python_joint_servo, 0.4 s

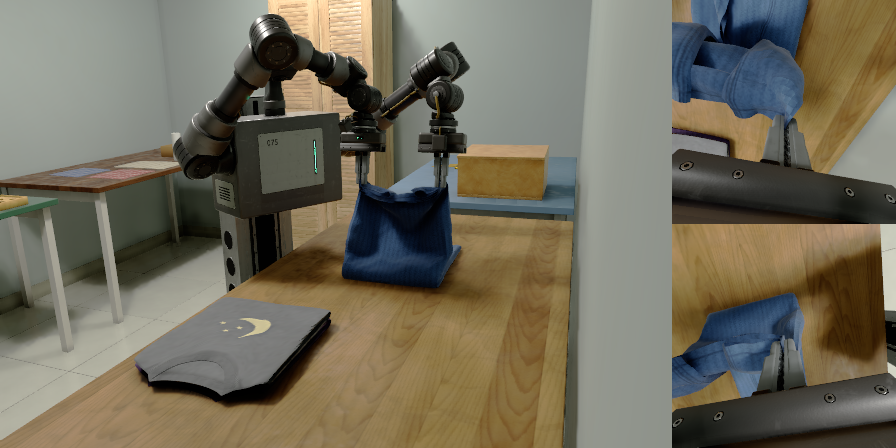R joints 141 -14 -103 101 -65 43 -96, 372 60 255, 9 -16 -98, -86 -51 0, 3. L joints 128 24 -112 96 -69 31 105, 551 165 255, 9 -16 -98, 86 51 0, 3. Torso joints 621. Base. Camera 1504 -849 527, -78 57 -26, 59 80 -4
right.servo_j([2.463, -0.247, -1.802, 1.761, -1.133, 0.745, -1.667])
right.gripper.move(0.003)
left.servo_j([2.232, 0.427, -1.960, 1.683, -1.210, 0.546, 1.828])
left.gripper.move(0.003)
torso.move(0.621)
base.move(0.000, 0.000, 0.000)

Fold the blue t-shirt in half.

right.servo_j([2.463, -0.241, -1.801, 1.768, -1.136, 0.745, -1.660])
right.gripper.move(0.000)
left.servo_j([2.232, 0.409, -1.961, 1.668, -1.213, 0.550, 1.820])
left.gripper.move(0.000)
base.move(0.000, 0.000, 0.012)
